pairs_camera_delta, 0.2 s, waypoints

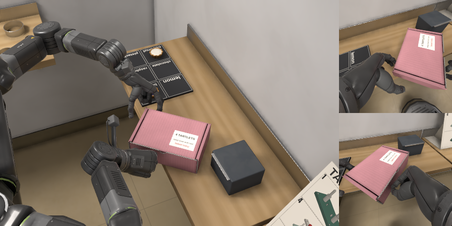R -72 130 1162, 0 8 100, 99 13 -2, 0, tips 14 36 123, 18 47 124, 6 44 68, -10 41 61, -21 40 55. L -81 1 1261, -3 96 28, -93 8 -37, 76, tips 15 -1 125, 24 -92 125, 6 -92 125, -10 -40 66, -22 -40 60. Base. Camera 985, 1 -68 -74

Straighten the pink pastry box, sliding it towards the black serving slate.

R: position x=-2 y=-19 z=+17 rotation rx=+1.4 ry=+3.6 rz=+3.2 thumb thumb_x=+0 thumb_y=+3 thumb_z=-1 index index_x=+1 index_y=+3 index_z=+0 middle middle_x=+0 middle_y=+0 middle_z=+0 ring ring_x=+0 ring_y=+0 ring_z=+0 little little_x=+0 little_y=+0 little_z=+0 | L: position x=+12 y=-13 z=+13 rotation rx=+1.0 ry=+3.4 rz=+2.4 grip=-2 thumb thumb_x=+0 thumb_y=+0 thumb_z=+0 index index_x=+2 index_y=+5 index_z=+1 middle middle_x=+0 middle_y=+0 middle_z=+0 ring ring_x=+0 ring_y=+1 ring_z=-1 little little_x=+0 little_y=+0 little_z=+0 | base forward=+0 left=+0 turn_left=+0.0
